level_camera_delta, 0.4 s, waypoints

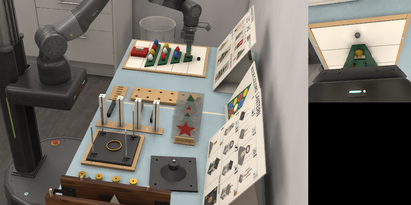R 196 990 1868, 0 100 1, -17 1 -98, 33. Base. Camera 1041, 1 57 82, 100 -2 0

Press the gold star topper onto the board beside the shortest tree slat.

R500471489500501500500 B500500500
